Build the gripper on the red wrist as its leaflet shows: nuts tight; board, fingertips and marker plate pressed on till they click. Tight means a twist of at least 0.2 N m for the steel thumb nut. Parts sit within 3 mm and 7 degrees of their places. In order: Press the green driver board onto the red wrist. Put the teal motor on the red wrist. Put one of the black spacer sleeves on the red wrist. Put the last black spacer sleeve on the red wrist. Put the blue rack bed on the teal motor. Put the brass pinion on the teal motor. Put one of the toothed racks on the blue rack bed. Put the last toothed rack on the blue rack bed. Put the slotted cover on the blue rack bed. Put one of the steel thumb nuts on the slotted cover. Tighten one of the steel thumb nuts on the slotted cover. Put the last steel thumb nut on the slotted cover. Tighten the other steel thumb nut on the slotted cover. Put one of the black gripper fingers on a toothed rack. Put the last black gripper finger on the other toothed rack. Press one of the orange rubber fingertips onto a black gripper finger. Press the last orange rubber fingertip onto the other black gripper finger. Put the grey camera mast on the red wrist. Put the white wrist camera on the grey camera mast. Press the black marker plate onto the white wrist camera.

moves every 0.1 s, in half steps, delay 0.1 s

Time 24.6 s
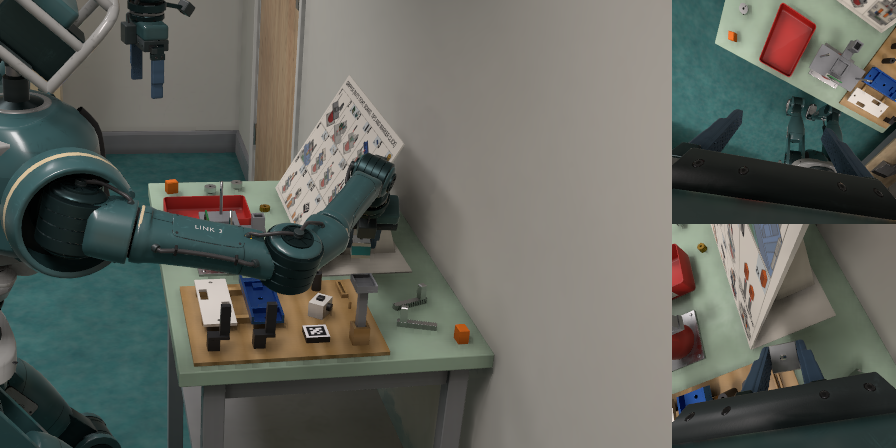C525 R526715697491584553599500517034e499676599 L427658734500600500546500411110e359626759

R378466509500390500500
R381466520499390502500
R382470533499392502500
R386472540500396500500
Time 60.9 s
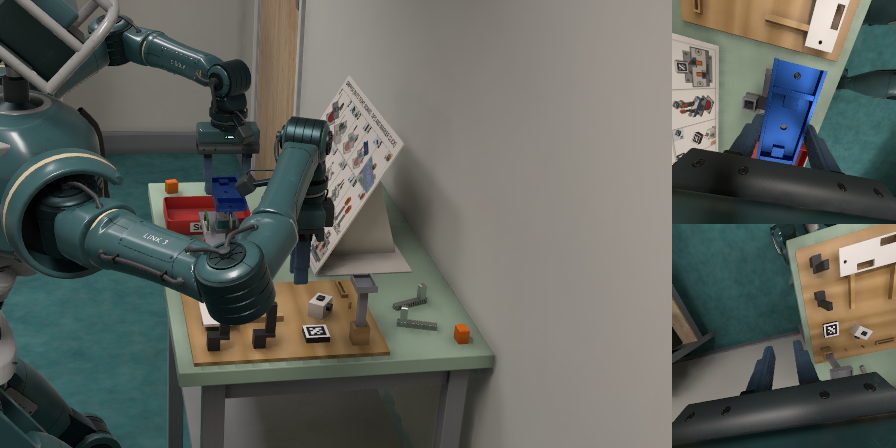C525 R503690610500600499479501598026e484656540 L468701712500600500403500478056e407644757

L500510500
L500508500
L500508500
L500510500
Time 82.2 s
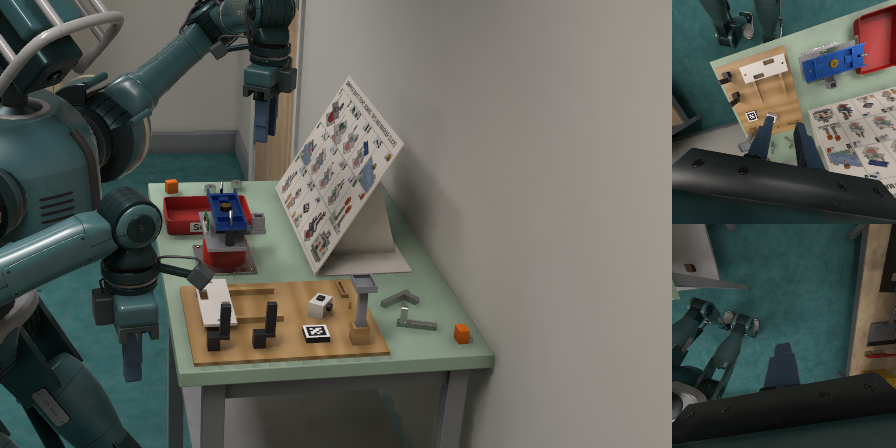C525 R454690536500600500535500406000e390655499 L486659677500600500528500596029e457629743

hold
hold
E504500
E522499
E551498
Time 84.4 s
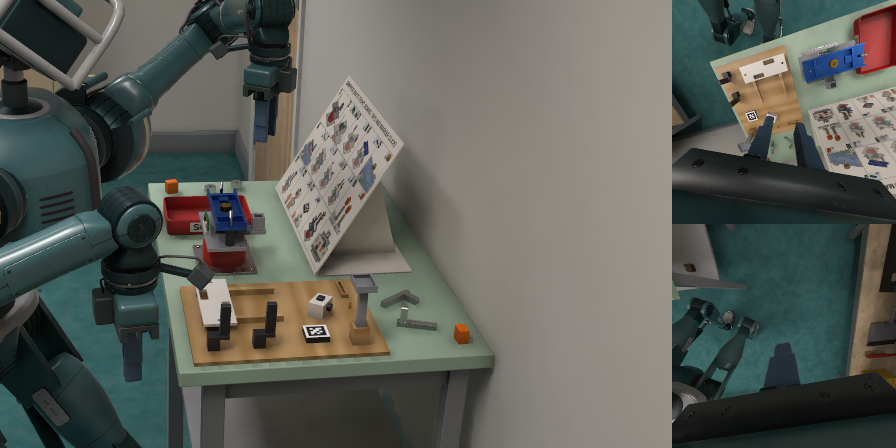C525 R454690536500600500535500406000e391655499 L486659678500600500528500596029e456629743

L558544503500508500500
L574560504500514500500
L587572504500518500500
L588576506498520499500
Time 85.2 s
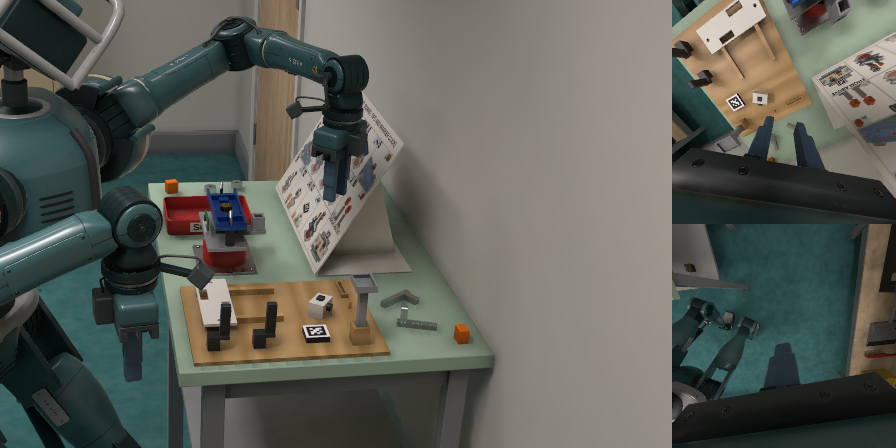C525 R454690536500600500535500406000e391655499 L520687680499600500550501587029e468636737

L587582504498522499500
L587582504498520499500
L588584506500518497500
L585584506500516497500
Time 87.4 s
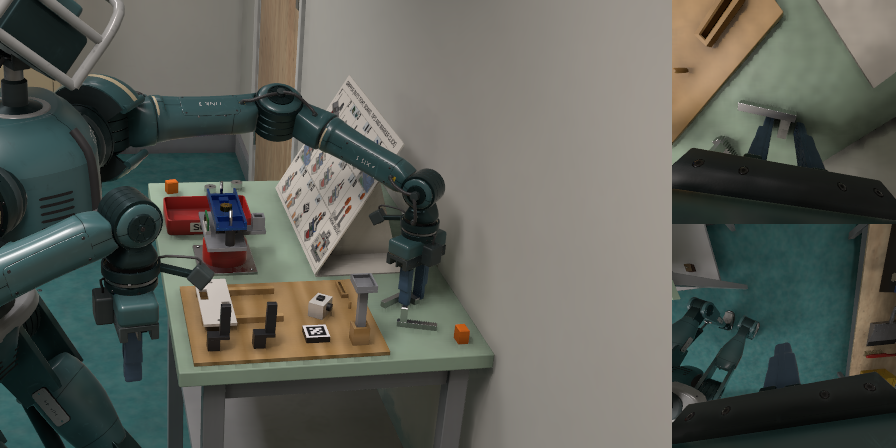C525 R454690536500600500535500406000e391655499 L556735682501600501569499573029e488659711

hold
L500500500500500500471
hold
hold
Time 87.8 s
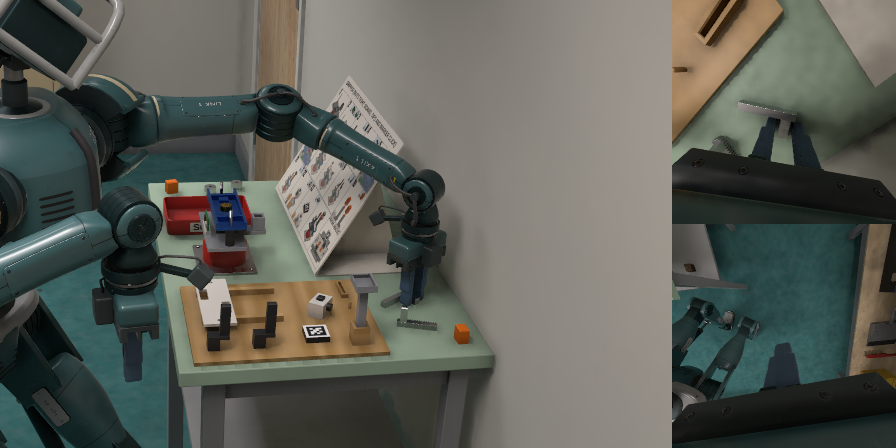C525 R454690536500600500535500406000e391655499 L556735682501600501569499573019e488659711

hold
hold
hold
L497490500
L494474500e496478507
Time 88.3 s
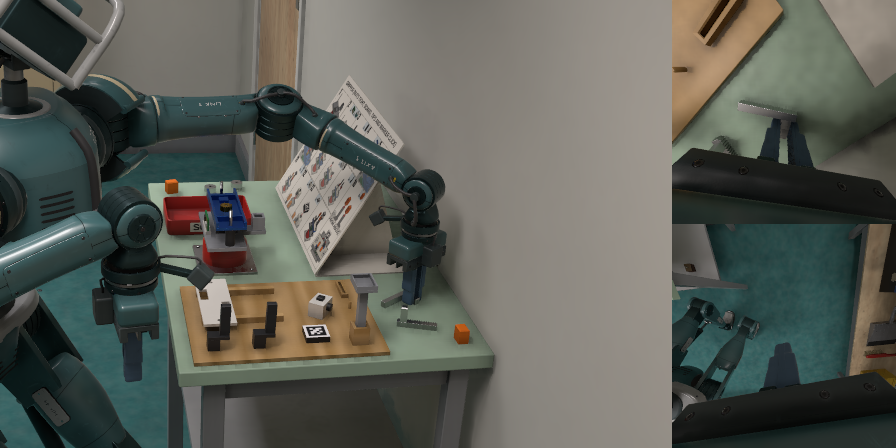C525 R454690536500600500535500406000e391655499 L556735682501600501569499573011e488659711

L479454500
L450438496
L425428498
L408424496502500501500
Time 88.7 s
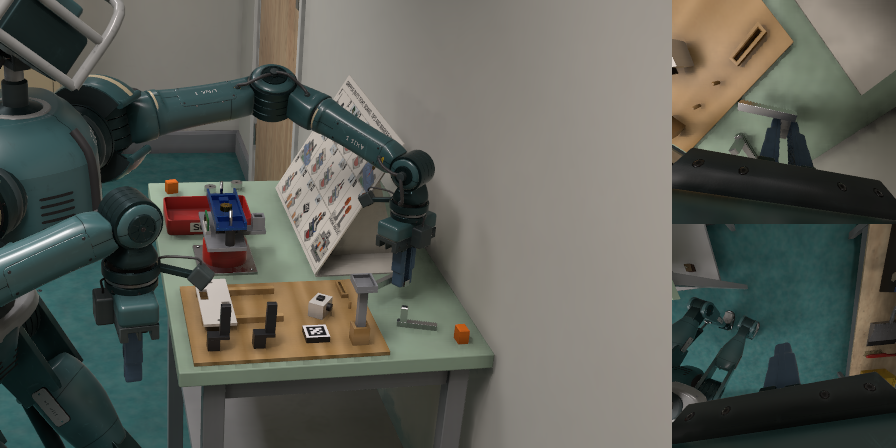C525 R454690536500600500535500406000e391655499 L548724682502600501569498573011e485652718

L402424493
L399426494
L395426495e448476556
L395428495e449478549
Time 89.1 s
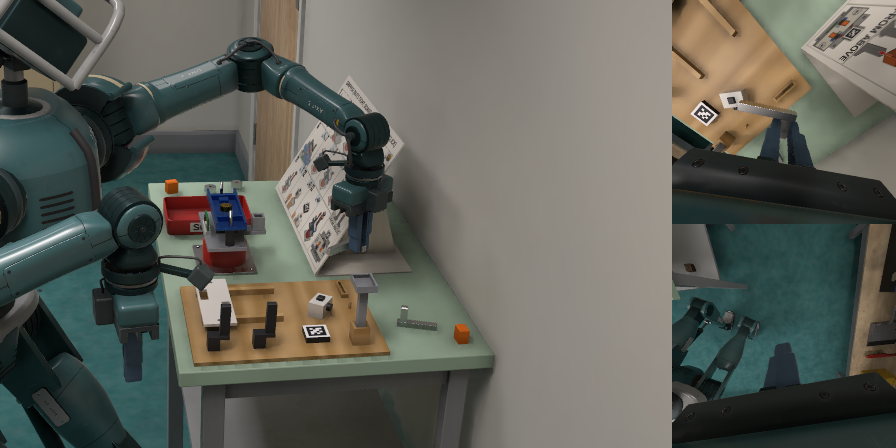C525 R454690536500600500535500406000e391655499 L527708681502600501568498573011e475644733

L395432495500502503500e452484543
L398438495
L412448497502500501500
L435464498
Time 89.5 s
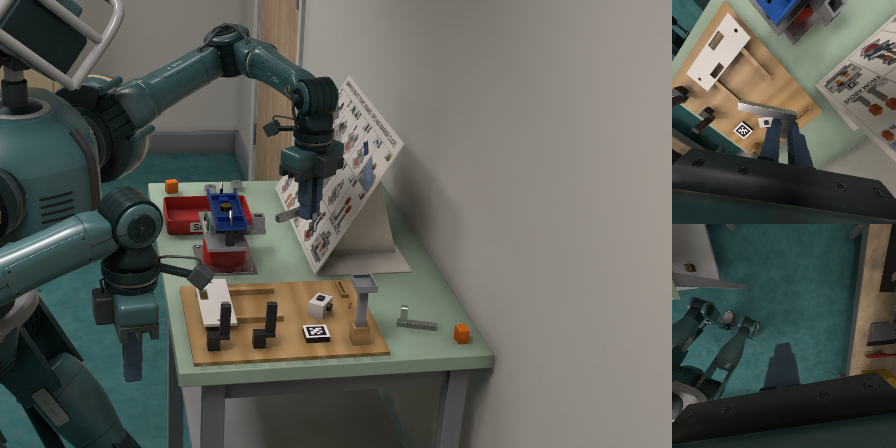C525 R454690536500600500535500406000e391655499 L504694680502600501569498572011e464641743

L459480498
L483492498
hold
L500498500
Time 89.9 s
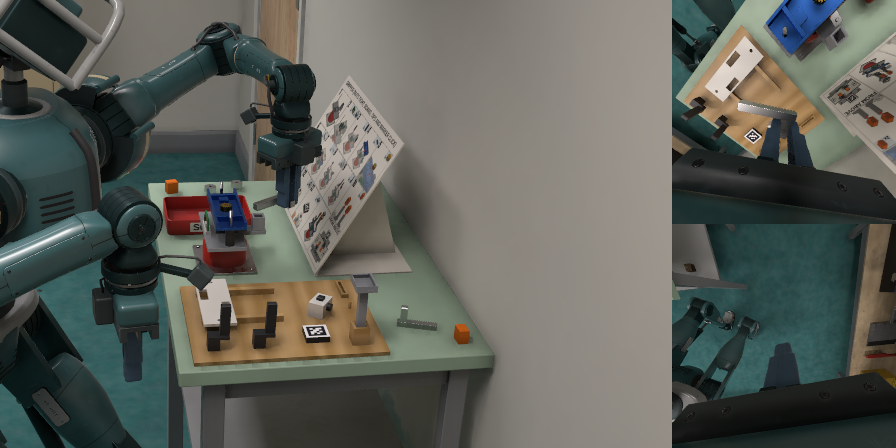C525 R454690536500600500535500406000e391655499 L497690680501600501569498573011e460641746

hold
B500500502
B500500509
B500500518
B500500527
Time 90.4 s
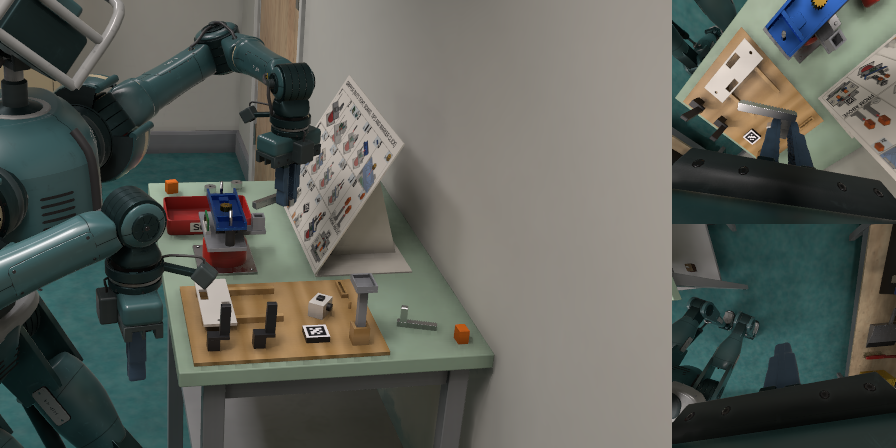C525 R456690537500600500536500407000e392655499 L496690682501600501567498574011e459641746

B500500536
B500500545
B500500552
B500500559
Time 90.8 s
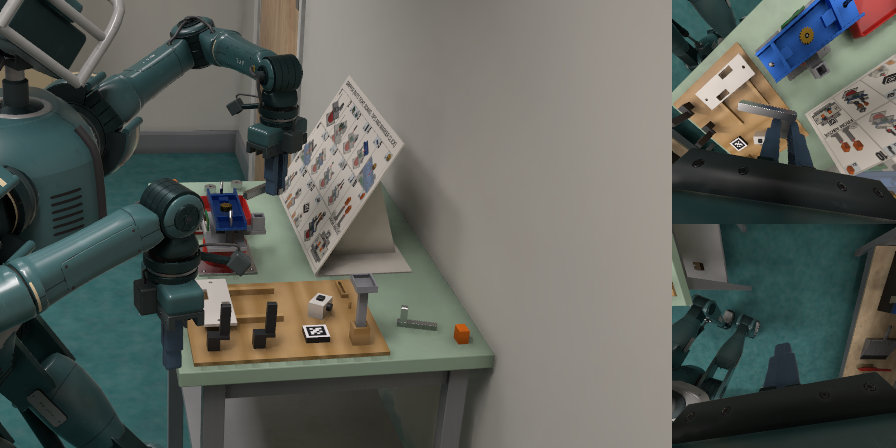C525 R467690546500600500547500412000e406655500 L490690694501600501558498581011e447641753

B500500565
B500500571
B500500574
B500500577
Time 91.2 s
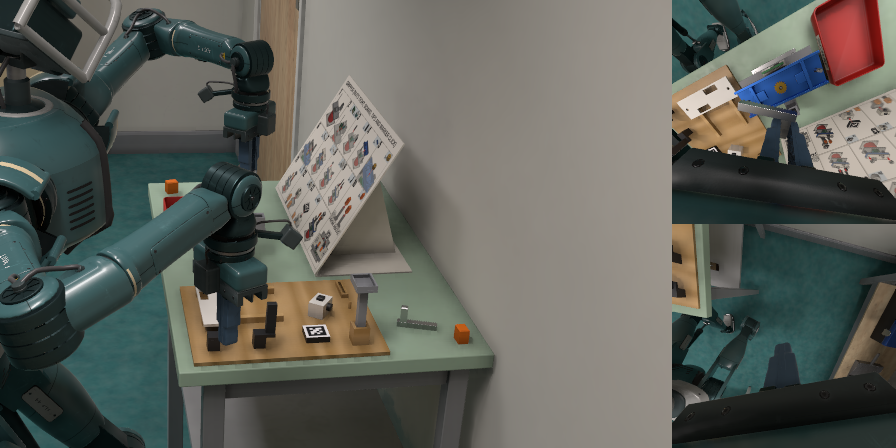C525 R483690564500600500564500423000e432655507 L475690714501600501540498592011e422641763

L500500500 B500500579
B500500580
B500500581
B500500580
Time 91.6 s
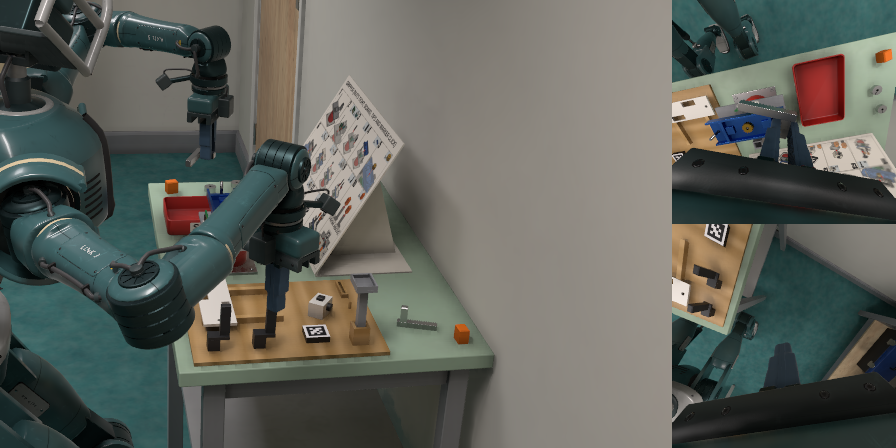C525 R497690589500600500581500441000e461655521 L454690733500600502517498599011e391641768

B500500576
B500500572
B500500568
B500500563
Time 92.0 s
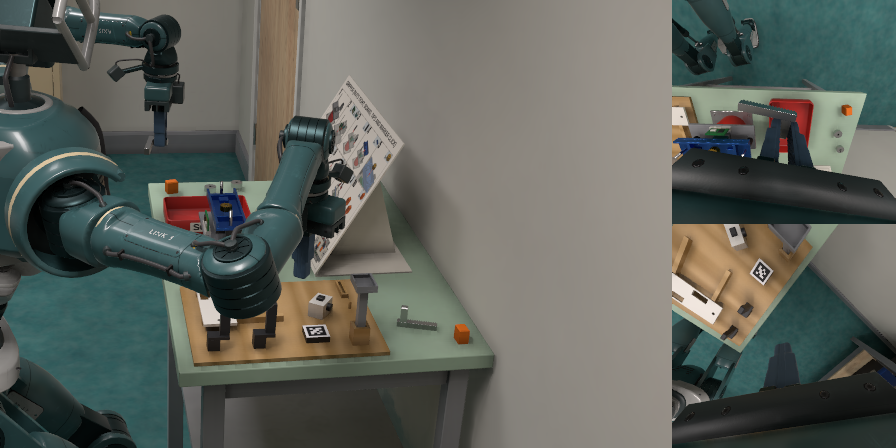C525 R505690616500600500592500461000e486655542 L429690746500600501494499600011e359641765

B500500556
B500500549
B500500541
B500500532
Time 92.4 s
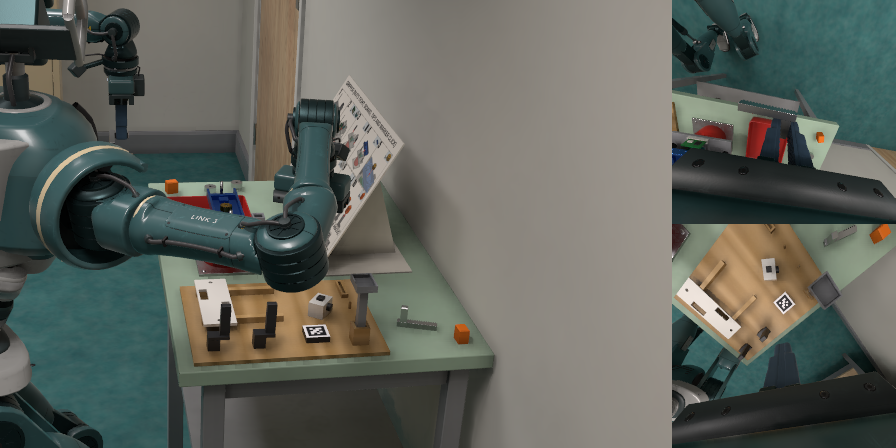C525 R506690636500600500597500477000e501655561 L410690751500600501478499597011e337641758

B500500524
B500500514
hold
hold
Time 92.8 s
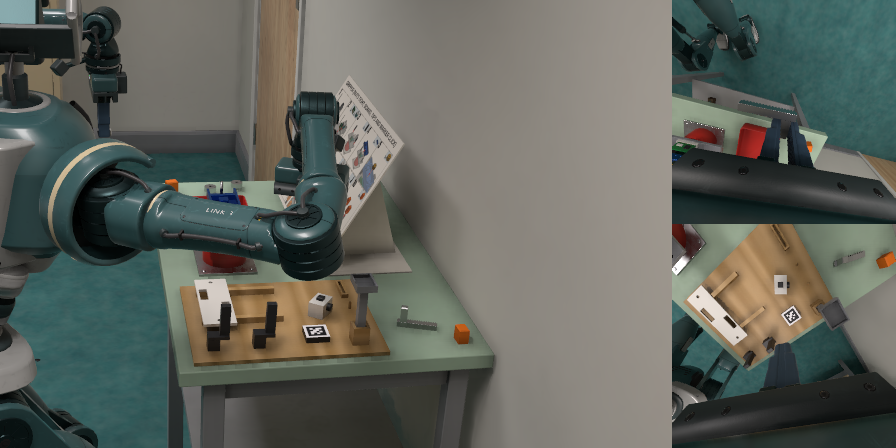C525 R506690643500600500599500483000e506655570 L403690752499600501472498596011e328641754

hold
hold
hold
E492500
E471501
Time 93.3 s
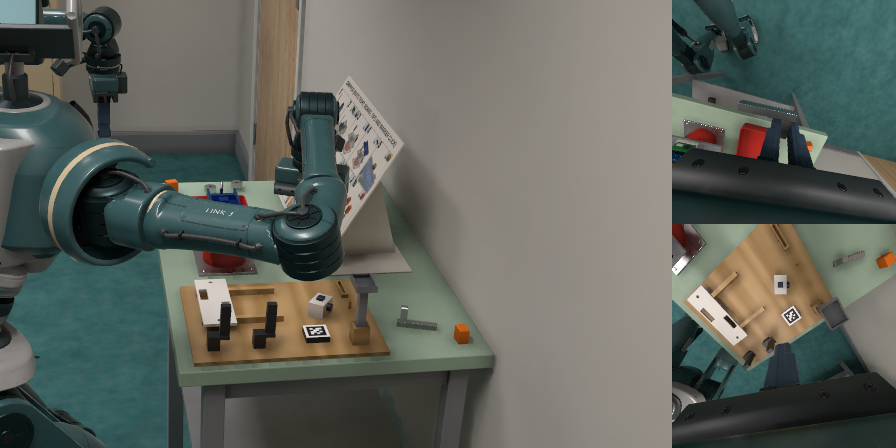C525 R506690643500600500599500483000e506655569 L403690752499600501472498596011e328641754

E441502
E408504
E380505
E360506
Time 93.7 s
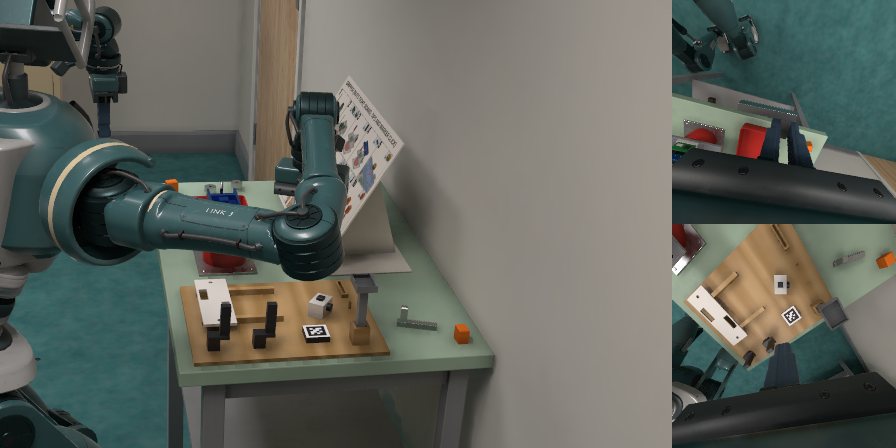C525 R506690643500600500599500483000e506655569 L403690752499600501472498596011e328641754

E351506
E353506
E367506
E390505
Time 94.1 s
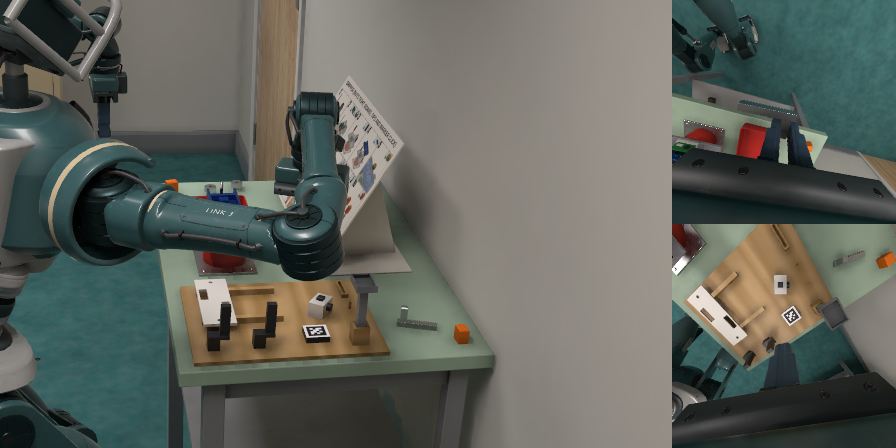C525 R506690643500600500599500483000e506655569 L403690752499600501472498596011e328641754

E422503
E455502
hold
hold
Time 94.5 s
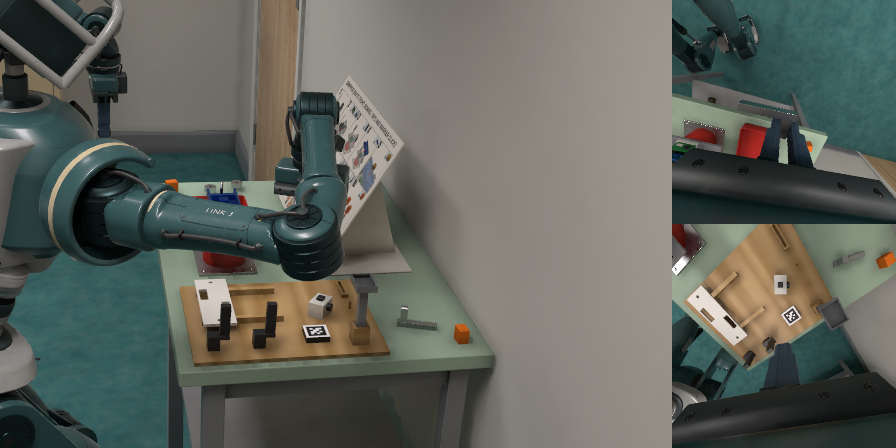C525 R506690643500600500599500483000e506655569 L403690752499600501472498596011e328641754

hold
hold
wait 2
L512504491496506495500
L525512480491514491500
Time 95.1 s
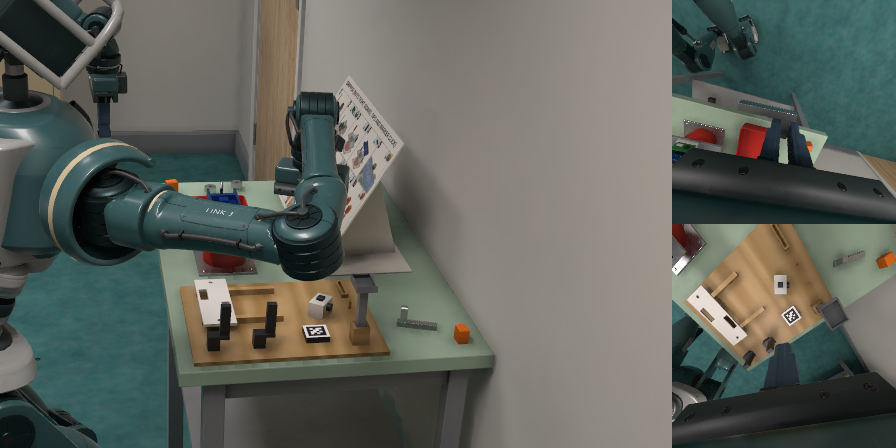C525 R506690643500600500599500483000e506655569 L403690752499600501472498596011e328641754

L542518466488522484500
L555522455485528478500
L563522446483532472500
L565520438481534469500
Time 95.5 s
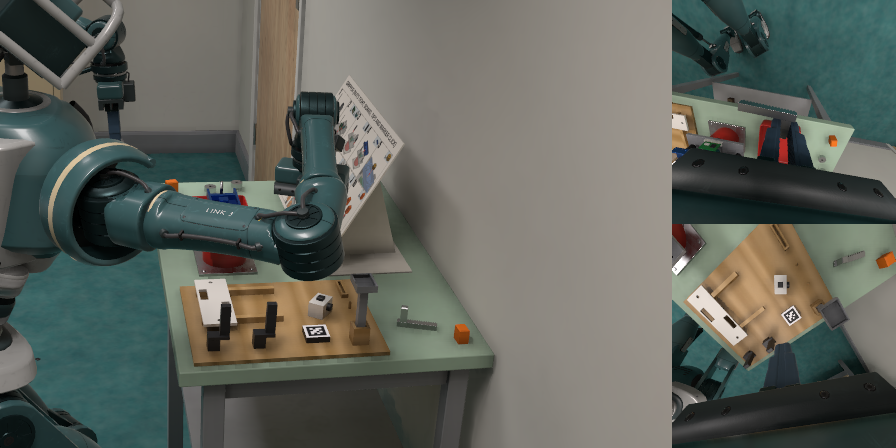C525 R506690643500600500599500483000e506655569 L412694746510599492487509599011e331642755

L565516433480534466500e518510508
L566512431479532463500e518510508
L566508427478530462500
L564502426479528461500
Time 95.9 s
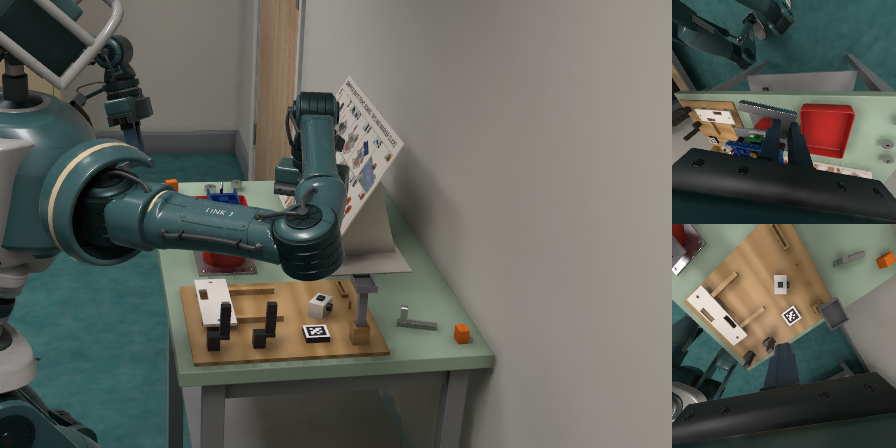C525 R506690643500600500599500483000e506655569 L426698731529592474516522596011e335645757

L562494427480524457500
L559488427481520455500
L557484431480516454500
L557478435481514453500
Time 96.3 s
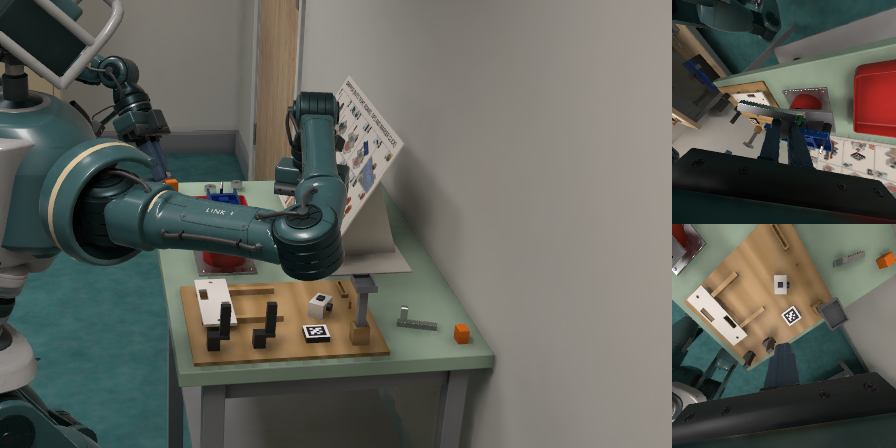C525 R506690643500600500599500483000e506655569 L440698715548575454541527587011e340650760

L554472441482508451500e519530506
L553468447482504451500
L552464456483498449500
L549460466484490450500
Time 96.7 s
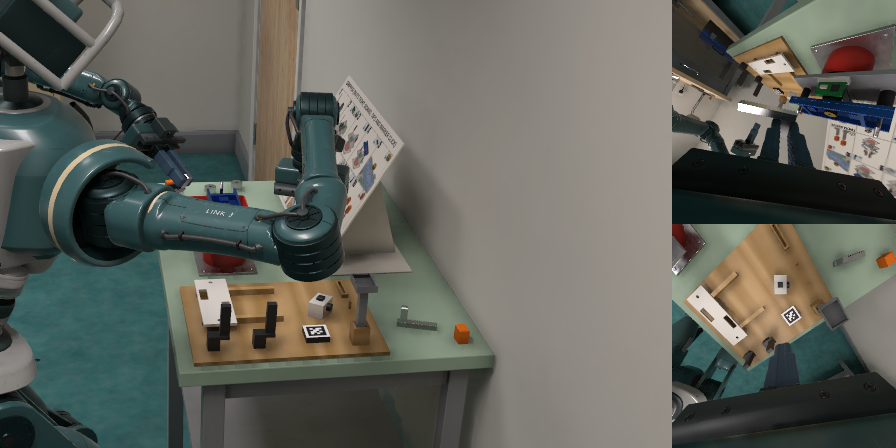C525 R506690643500600500599500483000e506655570 L452692702566547441556521580011e345657761

L546460480486480451500
L546460491486472451500
L542466507489464455500e541490505
L534476526491456463500e547492501
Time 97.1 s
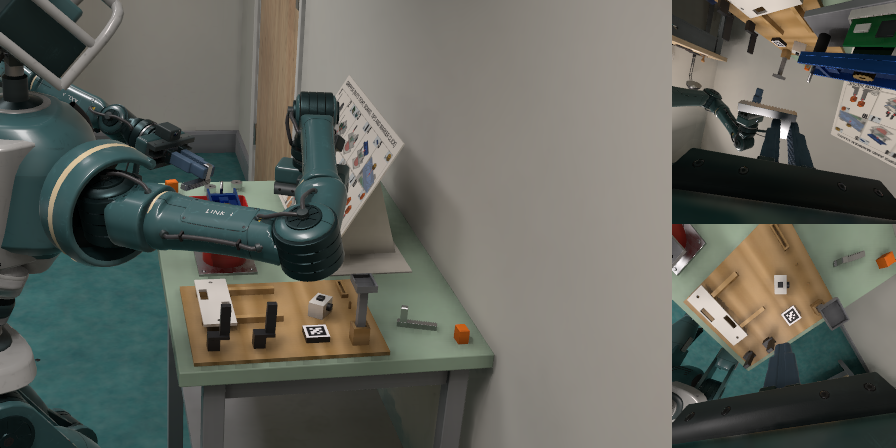C525 R506690643500600500599500483000e506655570 L462684697585513448551509586011e351662762

L522492542494450474500e541500500
L514508553498444483500
L504524559501442494500
L495536562503444502500
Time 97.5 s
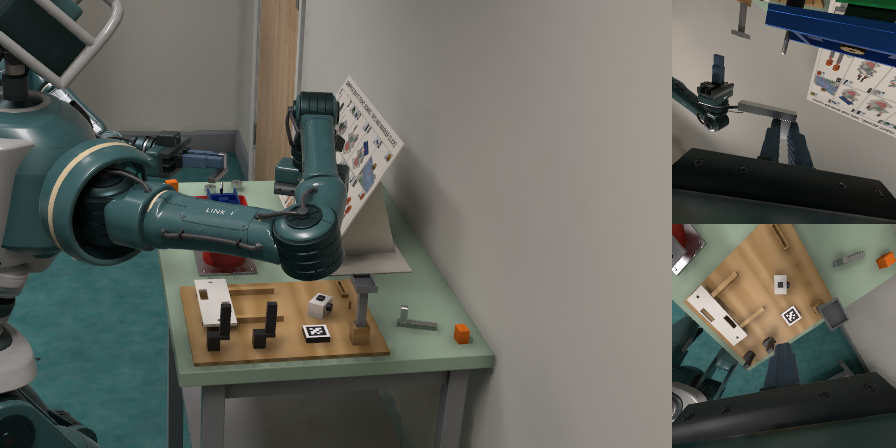C525 R506690643500600500599500483000e506655569 L468682705598492482518504598011e360662762

L486542554504450509500
L483542543502460513500
L488536525502478508500e516516495
L495530509501492503500e511514497
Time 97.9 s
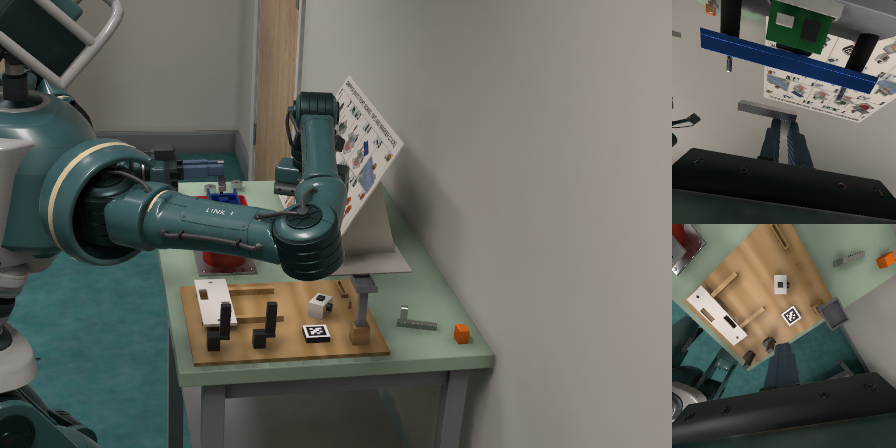C525 R506690643500600500599500483000e506655569 L465691716598497518482501598011e366668762

L499518502
hold
hold
hold
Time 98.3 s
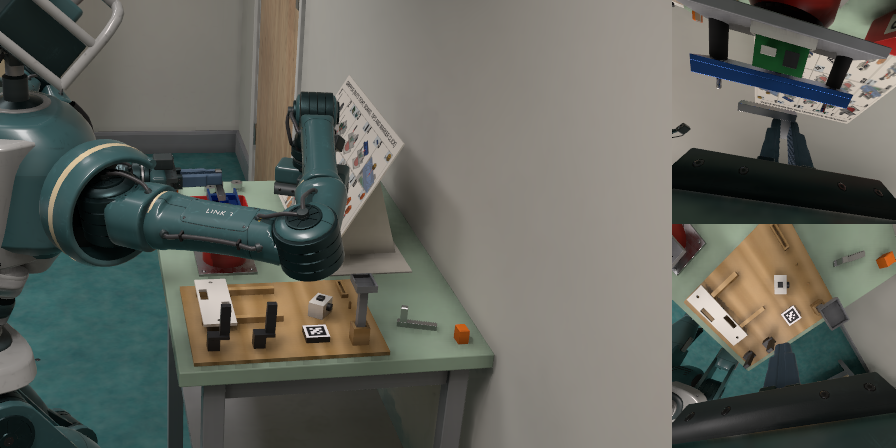C525 R506690643500600500599500483000e506655569 L464695717598498522478500598011e367670761

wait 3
L500502500
L500506500
L500510500
L498510499
L497510501
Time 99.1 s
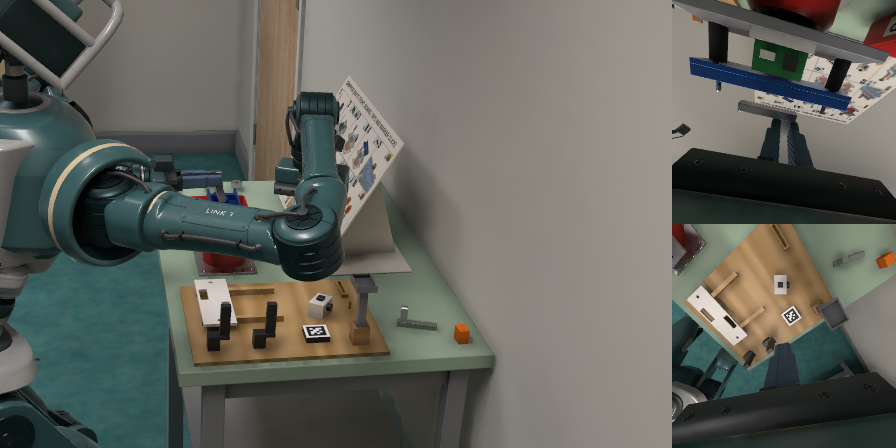C525 R506690643500600500599500483000e506655570 L464696717598498522478500598011e367670761

L497512501
L497512501
L497510501
L497510501
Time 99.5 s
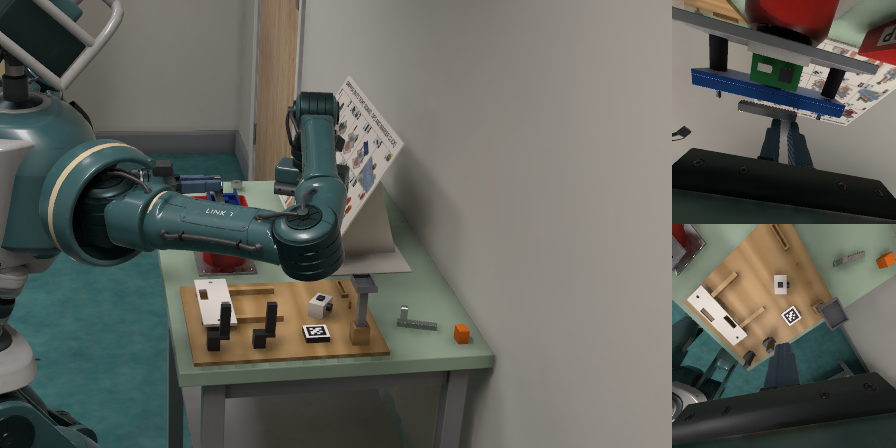C525 R506690643500600500599500483000e506655570 L464699717598498522478500598011e367672761

L500510500
L500510500
L500510500
L500510500
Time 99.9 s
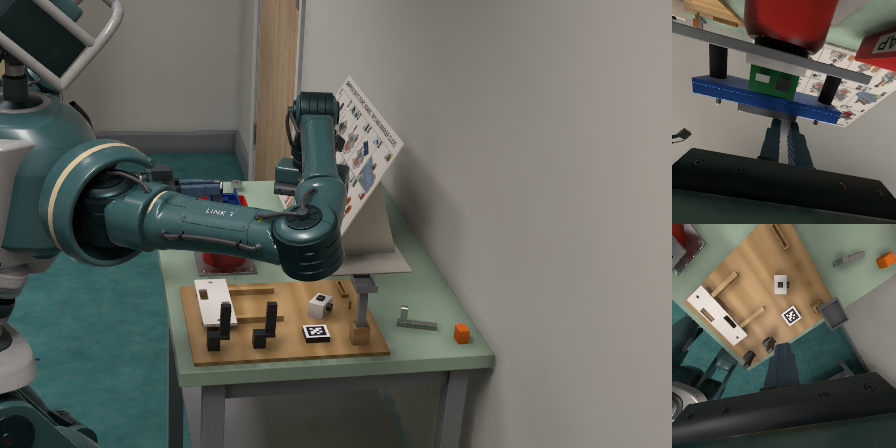C525 R506690643500600500599500483000e506655570 L464701717598498522478500598011e367673761

L500510500
L500516500
L500520500500500504500
L502500501501500503500
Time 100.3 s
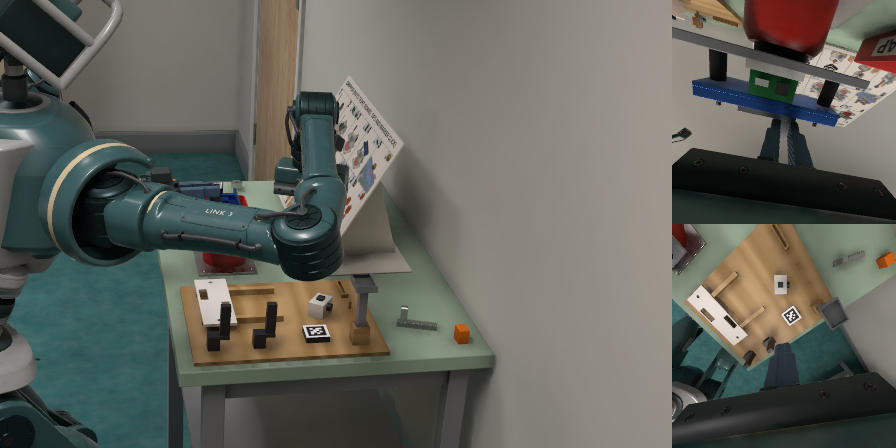C525 R506690643500600500599500483000e506655570 L463701717598496522478501598011e367675761

L502500501500500504500
hold
hold
hold
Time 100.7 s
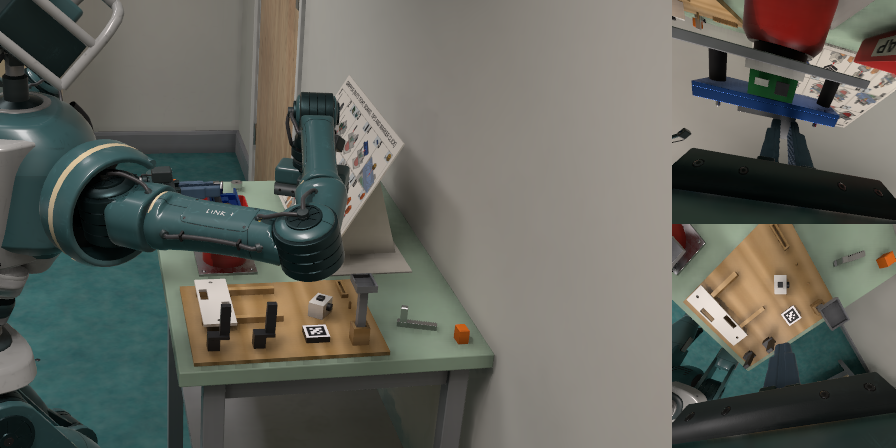C525 R506690643500600500599500483000e506655569 L464701717598497522478500598011e366675761

hold
hold
L499502497501502503500
L499500497503502506500
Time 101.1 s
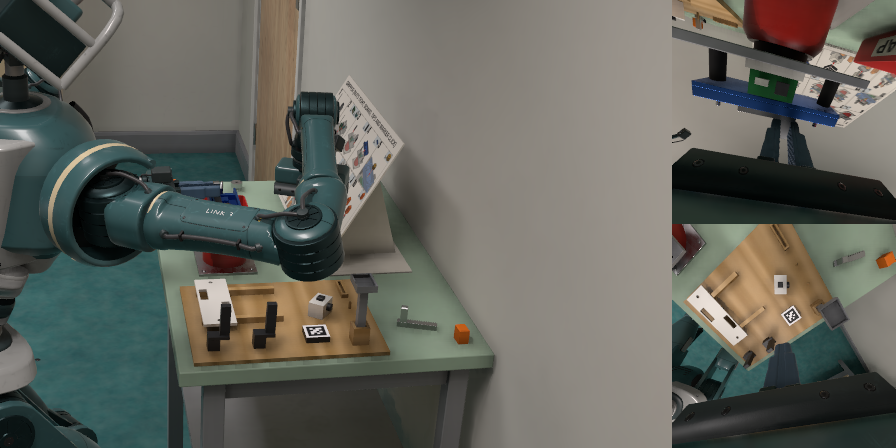C525 R506690643500600500599500483000e506655569 L464701717598497522478500598011e366674761

L498500499503500506500
hold
hold
L500504500
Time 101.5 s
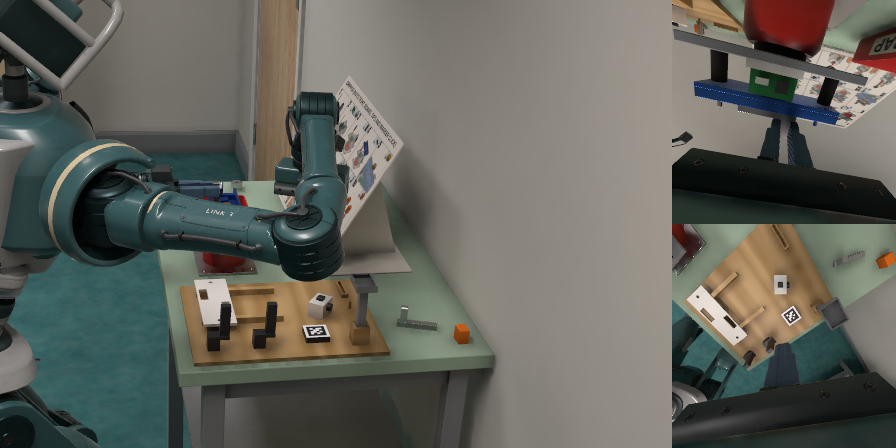C525 R506690643500600500599500483000e506655569 L463701717598500521479498598011e366673761

L500508500
L500510500
L502514501
L502516501500500504500
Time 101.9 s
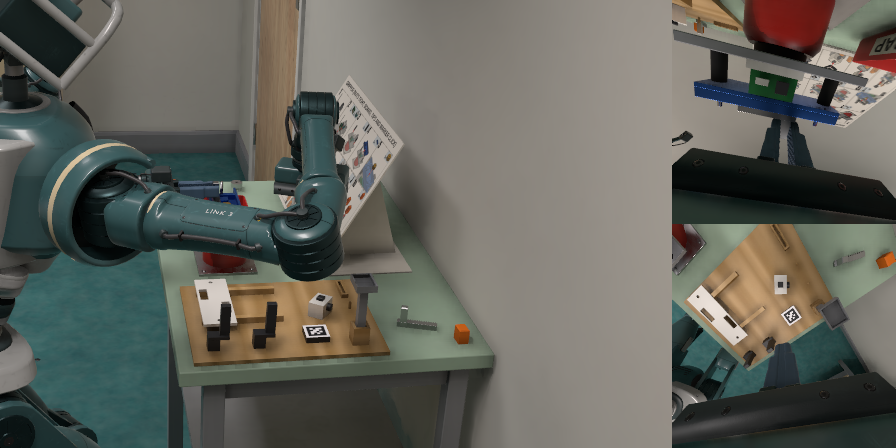C525 R506690643500600500599500483000e506655570 L463701717598498521479499598011e366674761

L500500500499500502500
L500500500500500504500
hold
L500502500
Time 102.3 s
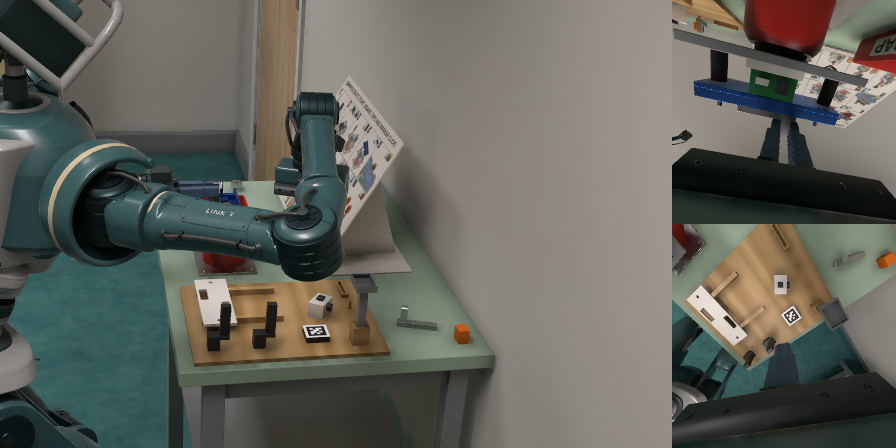C525 R506690643500600500599500483000e506655569 L463701717598499521479499598011e366674761

hold
hold
hold
L502502501501500503500
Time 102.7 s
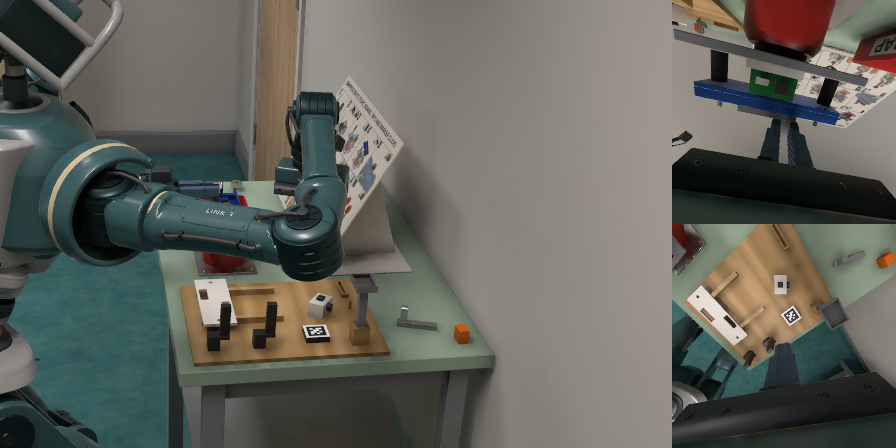C525 R506690643500600500599500483000e506655569 L463701717598499521479499598011e366674761

hold
L501504503
L501504503
hold
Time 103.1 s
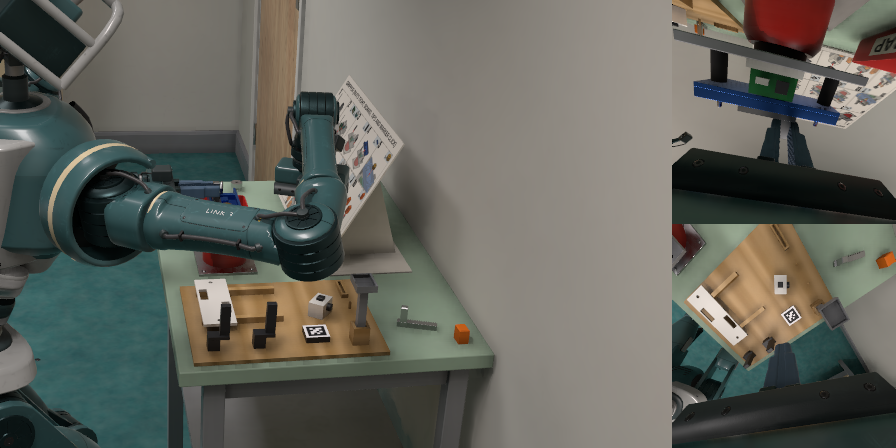C525 R506690643500600500599500483000e506655569 L463701717598500521479498598011e366673761

hold
hold
L499506502
L499508502
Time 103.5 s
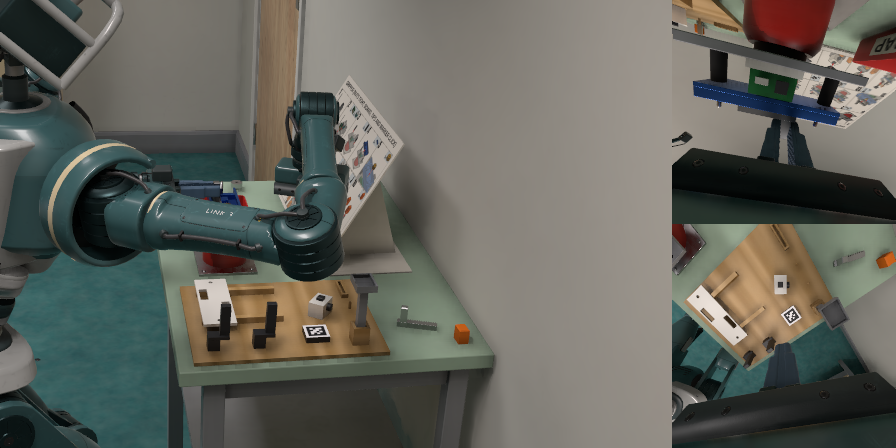C525 R506690643500600500599500483000e506655569 L464701717598500521479499598011e366673761

L499510502
L499514502
L499516502
L501520503
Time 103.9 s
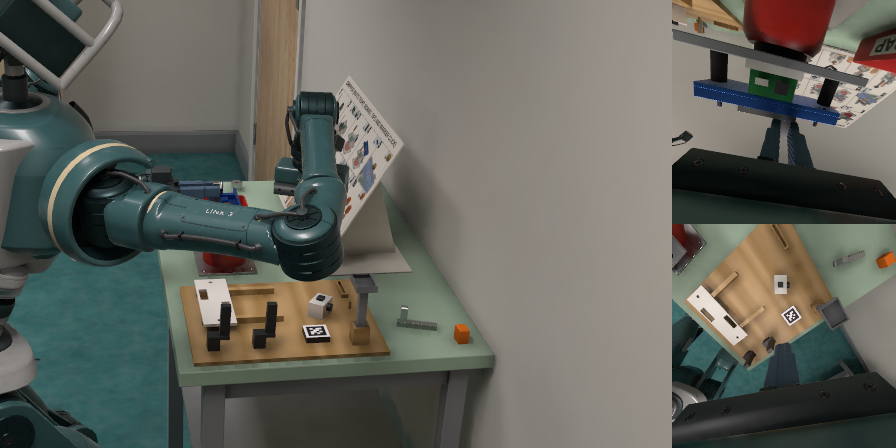C525 R506690643500600500599500483000e506655570 L463701717598498521479499598011e366674761

L502500501501500503500
hold
L502502501
hold
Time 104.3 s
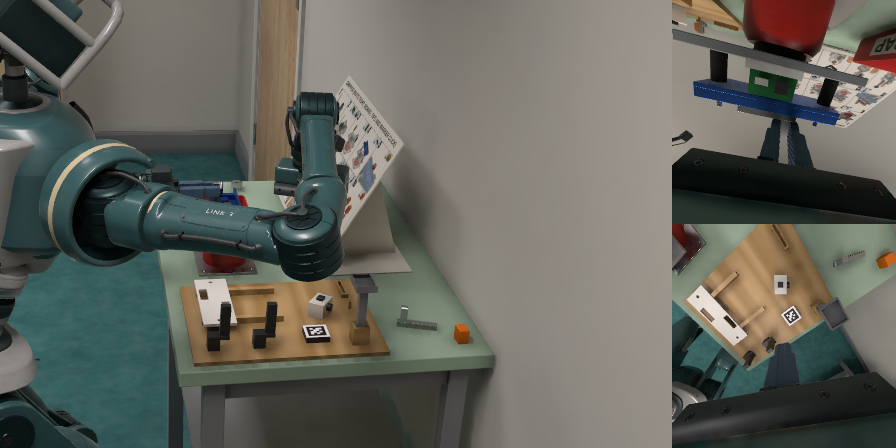C525 R506690643500600500599500483000e506655569 L463701717598499521479499598011e366674761

hold
hold
L501502503497498517500
L503500502495498529500
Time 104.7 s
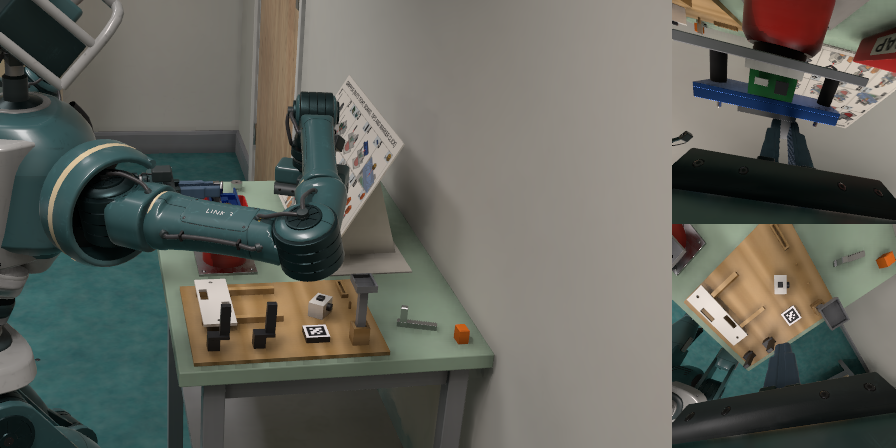C525 R506690643500600500599500483000e506655569 L464701717598499521479499598011e366674761

L506500501494498531500
L506500501495500529500
L504498500493500528500
L503498499494500527500
